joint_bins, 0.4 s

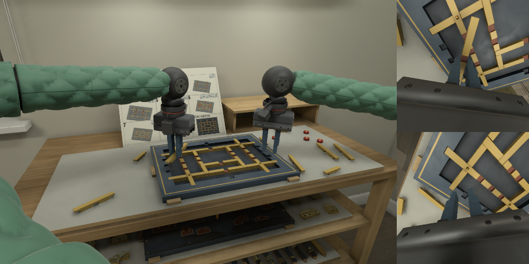R joints 88 47 -77 119 94 -100 -69, 659 -156 71, 0 0 -100, 63 78 0, 21. L joints 109 42 -104 112 102 -84 29, 711 134 74, 0 0 -100, -62 -78 0, 11. Torso joints 451. Base. Camera 65 253 416, 88 -26 -39, -29 -96 -1

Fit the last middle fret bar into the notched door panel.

128 150 130 134 130 127 53 50 123 112 135 119 128 125 76 1 125 128 128 128
